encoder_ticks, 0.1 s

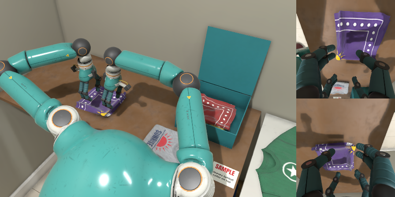R joints 144 9 -76 72 108 -86 -85, 376 235 100, -1 10 -100, -100 0 1, 52, tips 0 -35 145, 12 34 147, -12 34 147. L joints 138 115 -89 128 -67 92 43, 375 346 96, 0 -7 -100, 100 0 0, 51, tips 0 35 146, 12 -33 146, -12 -34 146. Torso joints 308. Base. Camera -302 -306 897, 65 35 -68, 48 -88 0
3689,2155,1186,2867,3277,1066,1077,52,0,-35,145,12,34,147,-12,34,147,3616,3352,1034,3509,1288,3100,2540,51,0,35,146,12,-33,146,-12,-34,146,308,0,0,2048

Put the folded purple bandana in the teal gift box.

3691,2101,1180,2815,3269,1077,1075,52,0,-35,145,12,34,146,-12,34,147,3596,3399,1020,3512,1266,3092,2487,52,0,35,146,12,-34,146,-12,-34,147,308,0,0,2048
